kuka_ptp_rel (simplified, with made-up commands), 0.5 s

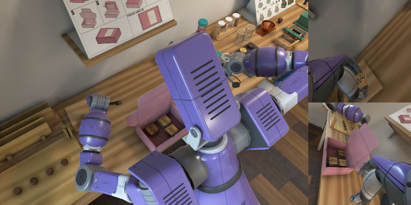R joints 52 112 -43 138 106 -30 -27, 338 -283 178, 10 -5 -99, 64 77 3, 58, tips 15 10 125, 21 83 126, 4 84 125, -12 84 122. L joints 68 28 -44 94 27 -77 26, 600 126 74, 5 10 -99, -97 23 -3, 45, tips 15 -17 124, 21 -77 125, 4 -77 125, -13 -78 122. Torso joints 461. Base. Camera -116 359 1121, 46 -37 -81, -61 -79 2

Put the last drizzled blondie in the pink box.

R: PTP_REL {A1 0.17, A2 0.07, A3 0.06, A4 -0.02, A5 0.25, A6 -0.10, A7 -0.14}
R: GRIP(58.5)
L: PTP_REL {A1 -3.78, A2 18.19, A3 5.82, A4 21.71, A5 28.18, A6 1.82, A7 -22.51}
L: GRIP(29.9)
